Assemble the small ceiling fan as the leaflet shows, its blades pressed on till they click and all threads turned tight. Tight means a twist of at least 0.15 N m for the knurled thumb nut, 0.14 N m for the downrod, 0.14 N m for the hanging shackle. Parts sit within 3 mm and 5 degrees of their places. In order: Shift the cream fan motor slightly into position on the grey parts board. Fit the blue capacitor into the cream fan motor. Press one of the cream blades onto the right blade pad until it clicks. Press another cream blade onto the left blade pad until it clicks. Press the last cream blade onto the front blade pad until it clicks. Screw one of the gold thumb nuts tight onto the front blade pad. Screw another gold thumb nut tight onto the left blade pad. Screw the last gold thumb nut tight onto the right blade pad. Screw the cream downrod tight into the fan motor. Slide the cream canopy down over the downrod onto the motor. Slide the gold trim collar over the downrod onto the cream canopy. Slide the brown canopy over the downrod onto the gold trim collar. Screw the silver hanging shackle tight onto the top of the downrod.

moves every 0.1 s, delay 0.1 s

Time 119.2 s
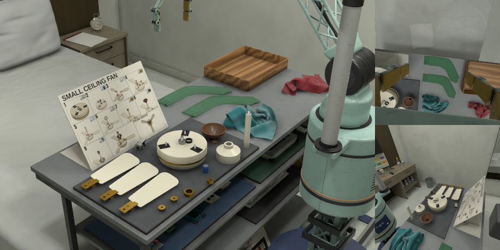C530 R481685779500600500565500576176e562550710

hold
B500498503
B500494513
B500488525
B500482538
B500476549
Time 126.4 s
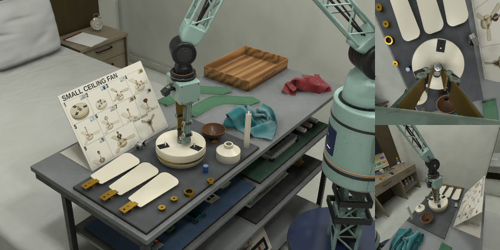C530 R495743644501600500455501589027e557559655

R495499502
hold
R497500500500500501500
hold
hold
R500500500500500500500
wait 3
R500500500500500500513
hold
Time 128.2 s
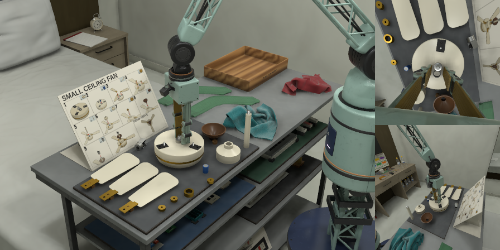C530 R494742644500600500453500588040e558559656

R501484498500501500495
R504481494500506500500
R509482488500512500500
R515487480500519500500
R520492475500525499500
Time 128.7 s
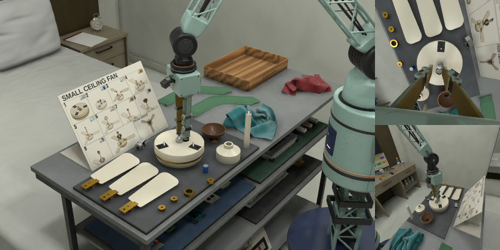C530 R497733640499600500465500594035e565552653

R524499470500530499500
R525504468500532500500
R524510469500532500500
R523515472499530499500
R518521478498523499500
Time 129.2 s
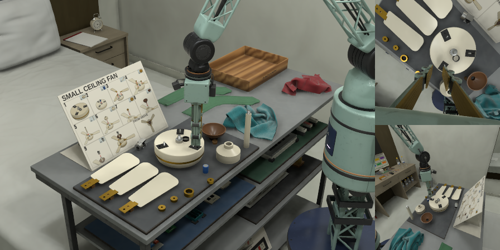C530 R510735624499600501522499598035e570551642

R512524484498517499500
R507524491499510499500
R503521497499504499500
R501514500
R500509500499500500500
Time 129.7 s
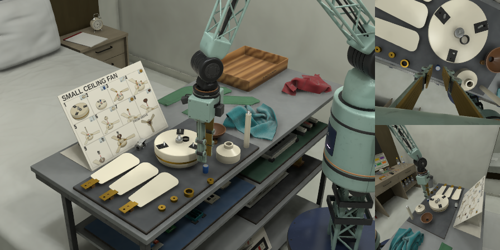C530 R515747618500600501544499590035e564558636

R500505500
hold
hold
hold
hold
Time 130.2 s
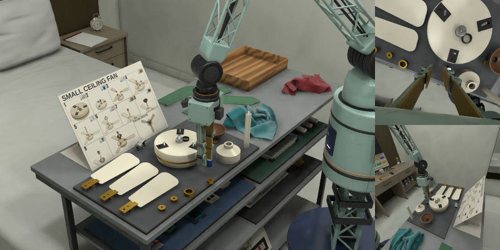C530 R515749618500600500543500590035e563558636

R500500501500501500496
R503499507500504500500
R506499514500508500500
R508499521500512500500
R510500525500514500500
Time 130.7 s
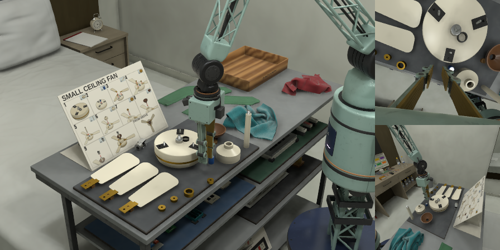C530 R516749623500600500551500586031e564557640

R509501522500512500500
R507501517500509500500
R504501509501505500500
R502500504
R501500501501500499500
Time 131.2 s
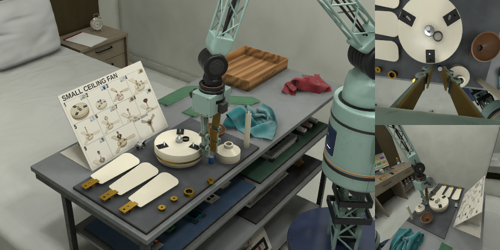C530 R520749632499600499565501576031e564555645

hold
hold
hold
R503506502
R506512504
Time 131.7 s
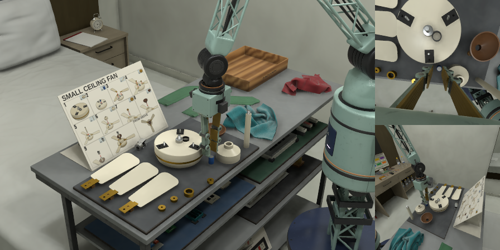C530 R520749632500600500565500576031e563556645

R504517504
R501518502
R500514500
R500508499
hold
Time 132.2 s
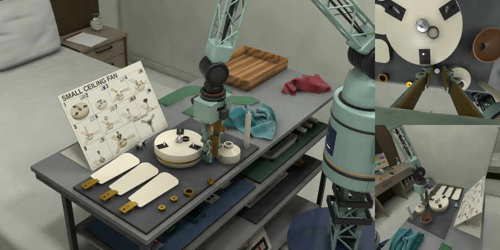C530 R521756633500600500565499576031e559561644

hold
R501504500
hold
R501503500499500501478
hold
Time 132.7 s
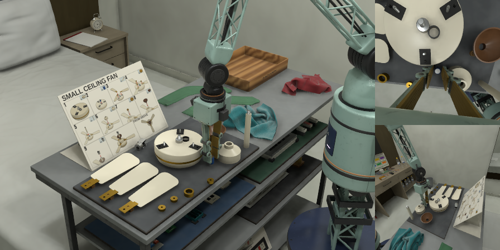C530 R521758633501600501565499576031e558562643

hold
hold
R500500500
hold
hold
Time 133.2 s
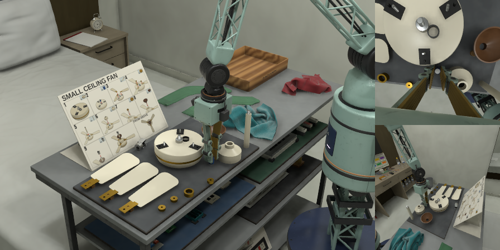C530 R522758633500600500565500576019e558561644

hold
R500496500
R500492500
R500486500
R499480501500498499500
R497473502500492499500
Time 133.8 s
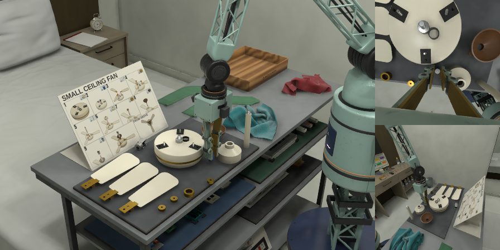C530 R521752633500600500564500577019e562557645

R494468503500485499500
R490467505501477499500
R486467508501470499500
R481473510500466500500
R476479513500464500500
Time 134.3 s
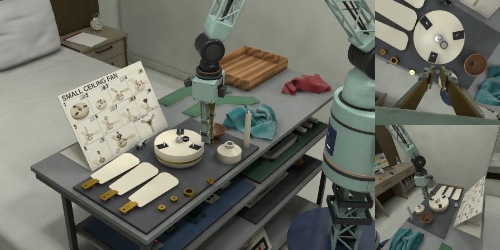C530 R515734637500600500522500598019e572548651

R471486515500464500500
R469492517500465500500
R471500516500469501500
R475505514501475501500
R483510510501483501500
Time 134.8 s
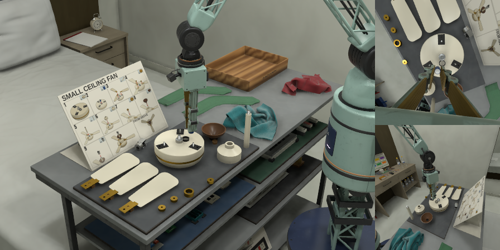C530 R500731644501600499462501592019e567551657

R490513505501490502500
R496512502501495502500
R499509501
R500506500
hold
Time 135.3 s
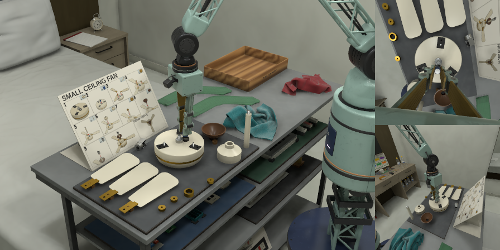C530 R497736646500600500453500588019e562554657

hold
hold
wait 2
R500502501
R500504500
R500505500
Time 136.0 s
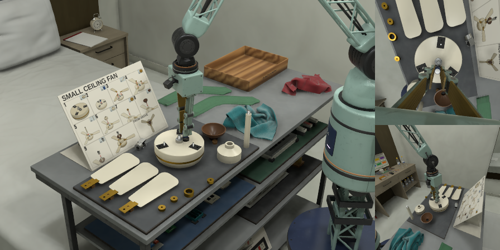C530 R497737646500600500453500588019e562555657

R501504500
R500504500
R500505500
R500505500
R500504500
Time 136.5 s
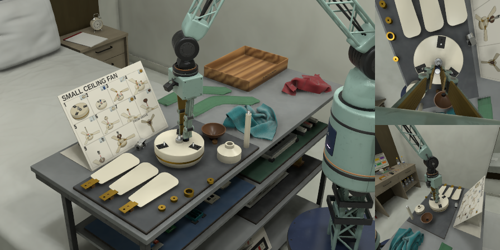C530 R497740646500600500453500588019e560556657

R500502500
hold
hold
R500501500500500500513
hold
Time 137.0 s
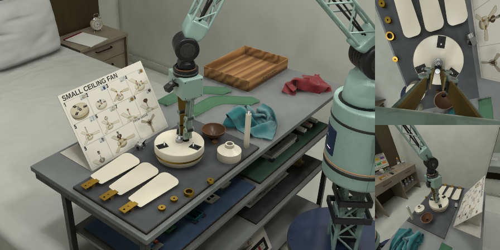C530 R497740646500600500453500588019e560556657

hold
hold
hold
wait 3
R500497500
R500494500
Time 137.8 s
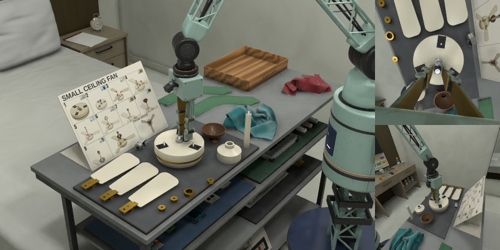C530 R497740646500600500453500588033e560556657

R500491500500501500500
R498488499500502500511
R492486495500507500500
R485485491500514500500
R476488486500522499500
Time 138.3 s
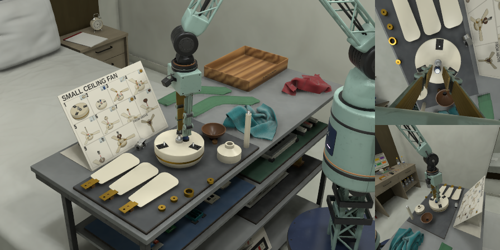C530 R494733644499600500464500593044e563554656

R469491482500528499500
R463494479500533500500
R461496478500536501500
R460498477499537501500
R459500476499537501500
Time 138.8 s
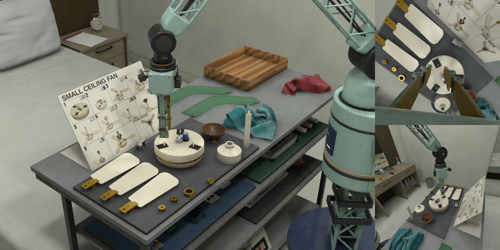C530 R475730632501600500526499597044e555562650

R459502477500537502500
R459504477500537502500
R459506477499537502500
R460508477499537502500
R460509477500537502500
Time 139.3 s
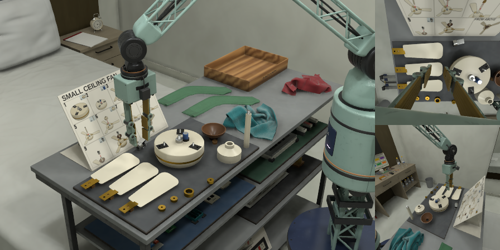C530 R453731619502600500583498556044e543578643

R460511477500537503500
R461514478500537503500
R461515478499536503500
R461518478499536503500
R462519478499536503500
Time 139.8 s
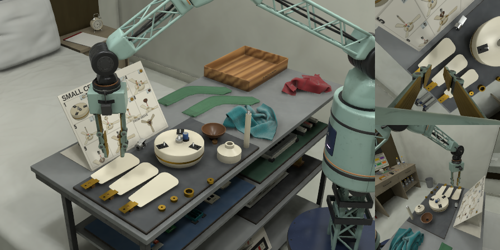C530 R432738607502600501599498488044e531600635

R464520479500535503500
R467521482500532502500
R474520486499525503500
R481518490499518503500
R489512494499510503500
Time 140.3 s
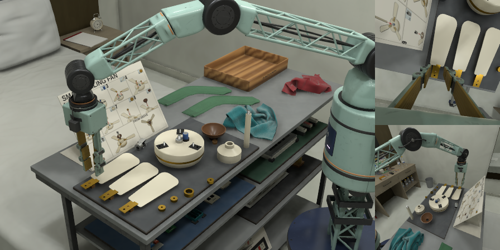C530 R417748598502600501579499439044e522624630

R495509497
R499505499
R499502499500500501500
hold
hold
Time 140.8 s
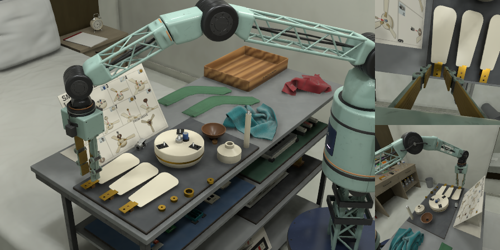C530 R415751597501600501577500436044e521626629

hold
R500506500
R501511500
R501514500499501500500
R500511500
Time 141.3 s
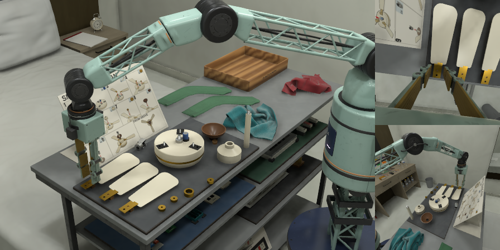C530 R416755597501600500577500436044e521627629

R499508500500500501500
R500506499
R500503500
hold
hold
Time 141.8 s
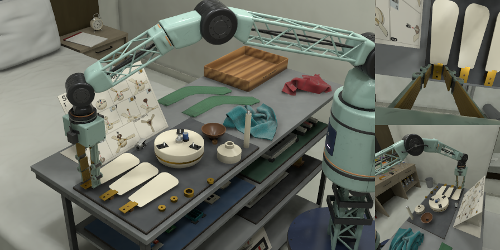C530 R416757597500600500577500436044e520628629

hold
R501500500500500500472
hold
R500500499
hold
hold
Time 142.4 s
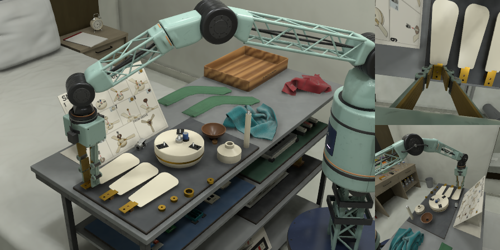C530 R416757597500600500577500436016e520628629

hold
hold
hold
R500502500500500500528
hold
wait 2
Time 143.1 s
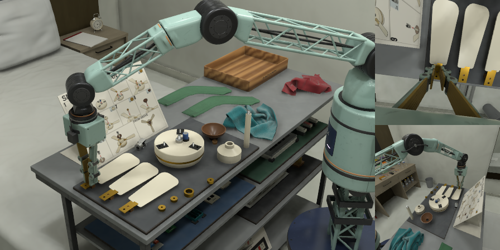C530 R416757597500600500577500436027e520628629

hold
hold
R500496500
R500489500
R500485500
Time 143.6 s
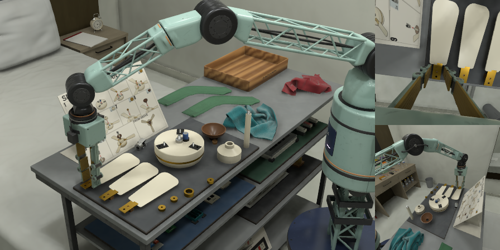C530 R416756597500600500577500436044e521627629

R500484500
R500489500
R500494500
hold
hold
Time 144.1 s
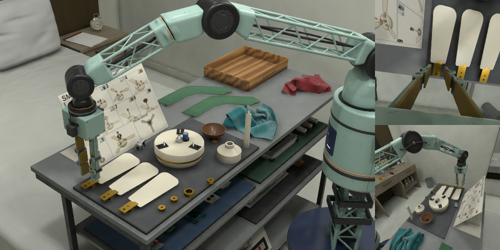C530 R416751597500600500577500436044e522624629

R500506502
R501512503
R501514502
R500511500500501500500
R500508500
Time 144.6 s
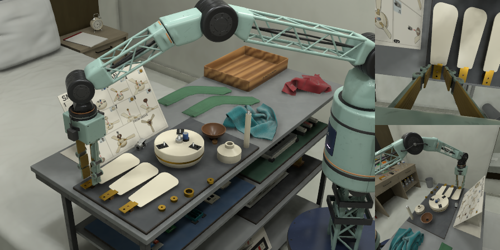C530 R416756597500600500576500435044e521627629

R500507500
hold
hold
hold
R500500500500500500472
hold
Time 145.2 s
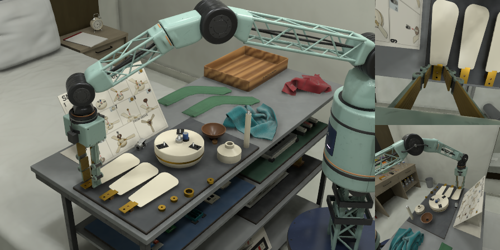C530 R416758597500600500576500435044e520628629

hold
hold
hold
hold
hold
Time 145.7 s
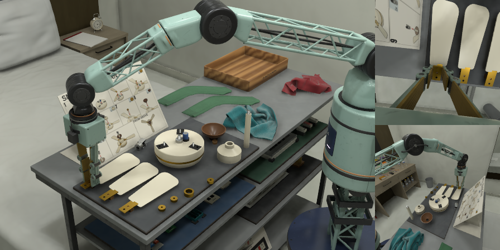C530 R416758597500600500576500435029e520628629

hold
R500497500
R500493500
R501487501500499500500
R503482502
R509476508500498499500
R517473515500496499500
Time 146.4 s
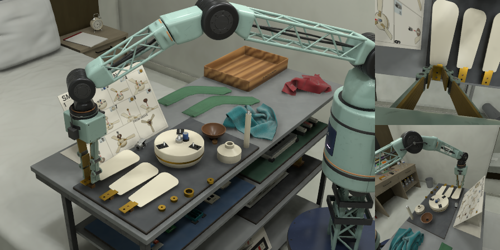C530 R418750599499600500577500437029e523620631

R526471523500493499500
R535471530500491499500
R541473536501489498500
R545476538501489497500
R546481539501489496500
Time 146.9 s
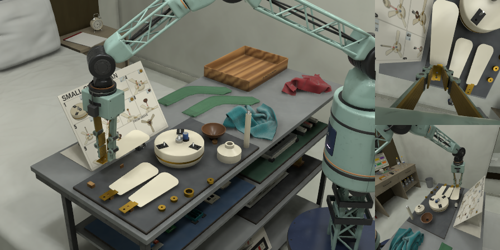C530 R434737614497600499586502450029e536588641

R547485541502488496500
R548489541502488496500
R548492542502489497500
R548495542502489497500
R549497542502489497500
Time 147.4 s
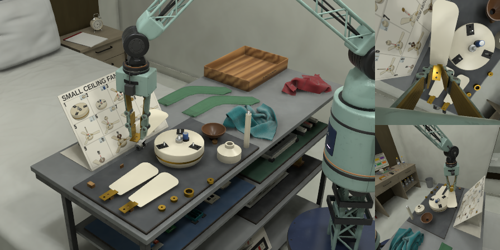C530 R460731636497600499595502470029e551566655

R548500542501489497500
R547503542501489496500
R544506539502489497500
R539510533502490497500
R529512525502493497500
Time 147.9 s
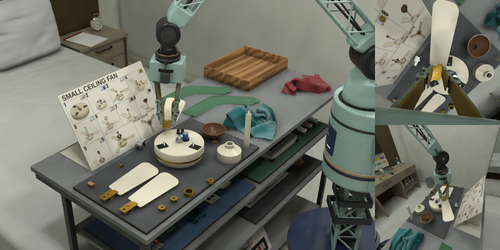C530 R485732659498600499600502491029e561555667

R518513517501496498500
R509510509501498498500
R503508503
R500505500
hold
